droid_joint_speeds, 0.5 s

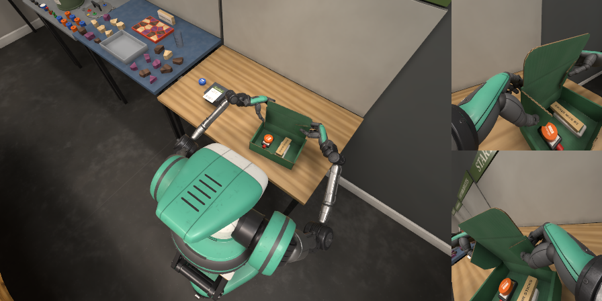R joints 42 30 -17 91 86 -48 20, 628 -99 185, 4 91 -41, 97 6 22, 2, tips 14 37 123, 21 55 125, 5 54 123, -12 54 121, -28 54 108. L joints 53 28 -23 91 69 -65 14, 625 82 179, 0 -62 -79, -91 32 -25, 68, tips 16 -5 124, 21 -88 126, 4 -88 125, -12 -89 122, -27 -91 109. Torso joints 206. Base. Camera -89 -154 1124, 39 29 -88, 54 -84 -4

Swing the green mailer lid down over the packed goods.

[-0.46, -0.18, 0.28, 0.21, 0.36, 0.19, -1.08, 1.00, 0.000, 0.000, 0.000, 0.000, 0.000, 0.000, 0.000, 0.000, 0.000, 0.000, 0.000, 0.000, 0.000, 0.000, 0.000, -0.24, 0.08, 0.04, 0.21, -0.02, 0.08, 0.02, 0.31, -0.003, -0.002, -0.001, 0.000, 0.000, 0.000, 0.000, 0.000, 0.000, 0.000, 0.000, 0.000, 0.000, 0.000, 0.000, 0.000, 0.000, 0.000, 0.000]
